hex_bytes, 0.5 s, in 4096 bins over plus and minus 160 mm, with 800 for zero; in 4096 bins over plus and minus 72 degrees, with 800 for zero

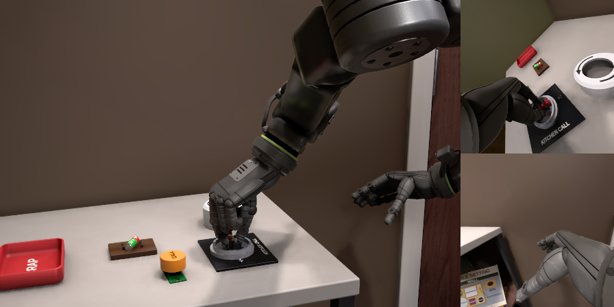R 252 378 1019, -77 60 -23, -37 -12 92, 81, tips 13 -10 103, 18 89 104, 3 90 105, -11 90 102, -24 88 86. L -2 326 763, -1 100 0, 96 2 28, 0, tips 13 -33 104, 14 -49 105, 5 -37 57, -8 -33 51, -18 -33 47. Base. Camera 1207, 0 26 97, 100 2 0

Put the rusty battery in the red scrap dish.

8008008008008008000008008008008008008008008008008008008008008008007FC7FA7B4800800800FE28008008008008008008017F97E58017FB7E77FC7F97E6800800800
